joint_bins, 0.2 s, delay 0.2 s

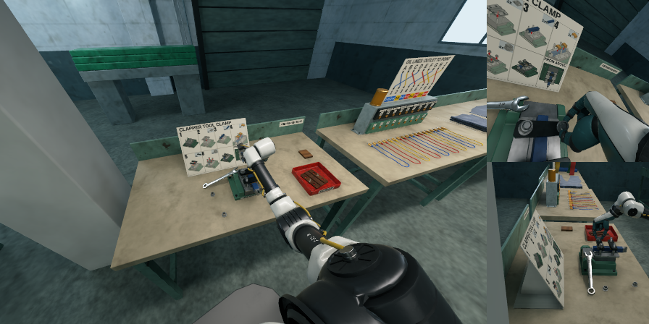R joints 30 23 78 4 -75 37, 572 -452 994, 7 8 -99, 76 -65 0, 7, tips 13 30 124, 16 59 125, 7 45 62, -10 43 56, -22 42 51. Torso joints 456. Base. Camera 62 -50 1568, 65 -41 -65, -53 -85 0

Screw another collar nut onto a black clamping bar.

145 113 97 86 107 204 0 128 128 128 128 128 128 128 128 128 128 128 128 128 128 128 128 128 128 128
